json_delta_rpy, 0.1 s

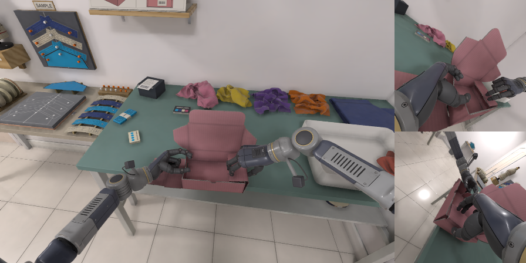R 532 -80 870, 18 20 -96, -9 98 18, 46, tips 15 15 124, 24 76 125, 6 76 125, -10 40 66, -21 39 60. L 549 109 865, 6 -99 -12, -99 -5 -10, 45, tips 21 -18 125, 24 -79 125, 10 -79 125, -10 -41 65, -21 -40 58. Base. Head 8 42. Camera 113 11 1420, 74 10 -67, 14 -99 0

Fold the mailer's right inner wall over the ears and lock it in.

{"right": {"position": {"x": 0.4, "y": 0.0, "z": -0.5}, "rotation": {"roll": -0.1, "pitch": 0.2, "yaw": 0.0}, "grip": 0.32}, "left": {"grip": 0.52}}
